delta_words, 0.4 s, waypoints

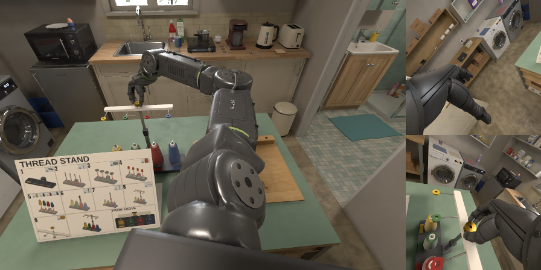R -255 408 642, -11 98 -15, -80 0 60, 23, tips 13 21 105, 20 57 105, 6 57 106, -8 34 55, -18 33 50. L -416 146 -172, 0 100 0, 99 0 -17, 81, tips 13 10 103, 18 -89 104, 3 -90 105, -11 -90 102, -24 -88 86. Base. Head -80 42. Camera 728, 0 67 74, 100 0 0

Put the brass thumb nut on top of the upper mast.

R down 4 close 4t500502500m500498499l500500500 L right 0 B500500500
